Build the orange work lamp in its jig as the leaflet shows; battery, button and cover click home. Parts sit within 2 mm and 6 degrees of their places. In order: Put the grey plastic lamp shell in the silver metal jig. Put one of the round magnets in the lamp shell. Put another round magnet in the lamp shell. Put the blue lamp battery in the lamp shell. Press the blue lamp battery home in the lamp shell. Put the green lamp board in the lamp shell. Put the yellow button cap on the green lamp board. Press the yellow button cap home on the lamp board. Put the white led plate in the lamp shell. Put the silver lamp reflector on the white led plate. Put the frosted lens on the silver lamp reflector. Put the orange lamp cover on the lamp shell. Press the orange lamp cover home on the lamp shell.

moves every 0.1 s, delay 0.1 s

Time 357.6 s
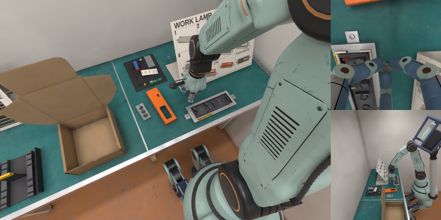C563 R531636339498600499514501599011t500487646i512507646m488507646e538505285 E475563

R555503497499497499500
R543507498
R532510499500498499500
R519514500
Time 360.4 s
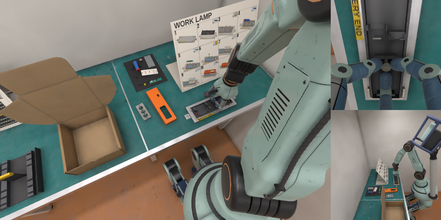C563 R555645338499600499509502600016t500485646i513509646m486508646e543509294 E475563

R500489500
R500484500t500498500
R500481500
R500483500i501500500
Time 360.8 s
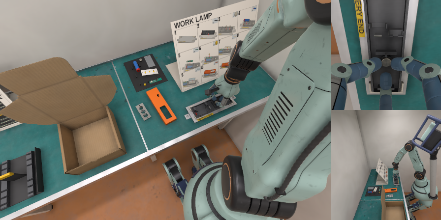C563 R555639338499600499509501600017t500483646i514509646m486508646e542506288 E475563

R500488500
R500493500
R500498500m499501500
hold
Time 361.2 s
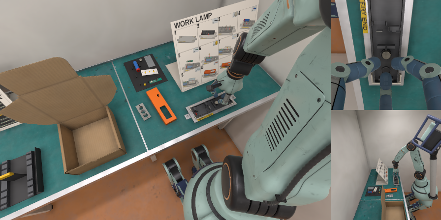C563 R555635338499600499509502600018t500483646i515509646m485509646e542505285 E475563

hold
R493492500t500498500i502501500m498501500
R484483500500498500500
R467477499500494500500
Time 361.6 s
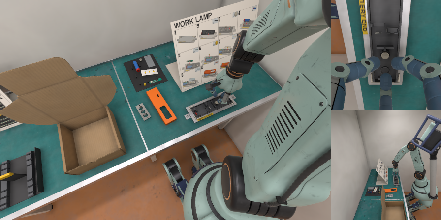C563 R552631338499600499508501600021t500481646i516510646m484509646e541504282 E475563

R452477499500491501500
R443478501500490501500
R441481505500490500500
R440485512500489501500
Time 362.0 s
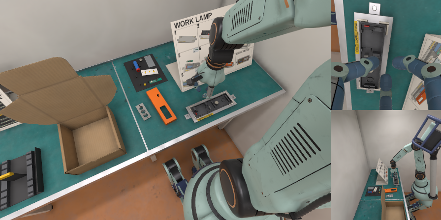C563 R529621339500600499494501600023t500481646i516510646m483510646e539502274 E475563

R440489519500489501500
R441493526499489501500
R443497531499489501500
R447501534500489501500
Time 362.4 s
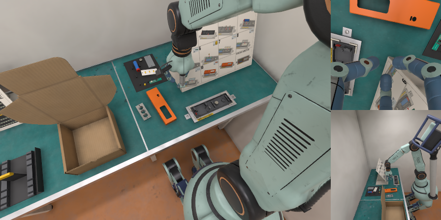C563 R504618349500600498477502597023t500481646i516510646m483510646e534506285 E475563

R449503537501489501500
R451506541501489501500
R453509544500489501500
R458512547500489501500
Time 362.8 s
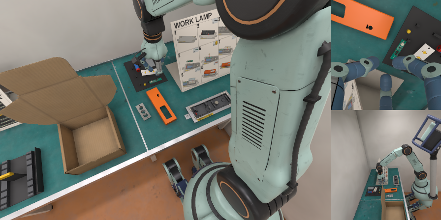C563 R483620366501600498462502592023t500481646i516510646m483510646e522517302 E475563

R463515550501489501500
R471520553501489501500
R477524555501489501500
R484525552501490501500
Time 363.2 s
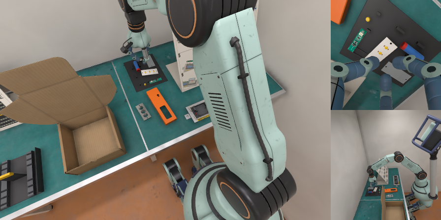C563 R469627389500600498447502585023t500481646i516510646m483510646e511536320 E475563

R488525545501492500500
R492523535502494500500
R494522525502495501500
R497520515501497501500
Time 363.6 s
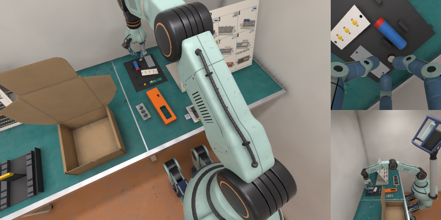C563 R464636404500600499439501579023t500481646i516510646m483510646e506556331 E475563

R499519508
R500511503
hold
hold
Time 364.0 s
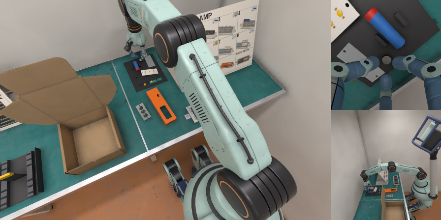C563 R464641406500600499438500579023t500481646i516510646m483510646e506561333 E475563

hold
R500507501
R499513501
R499515501
